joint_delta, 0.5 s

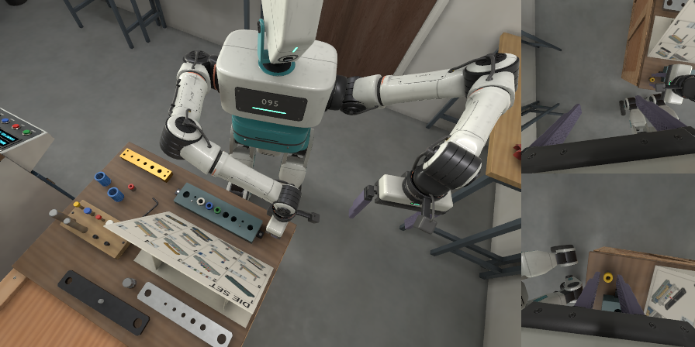R joints 103 -8 -113 80 -72 68 8, 406 96 39, 0 0 -100, 96 -28 0, 39. L joints -21 131 37 99 -51 92 -150, 407 330 298, 0 0 -100, 0 -100 0, 128. Torso joints 284. Base. Camera 678 58 910, -47 -6 -88, -19 98 4

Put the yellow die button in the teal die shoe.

R492498494499493492502461 B500500500
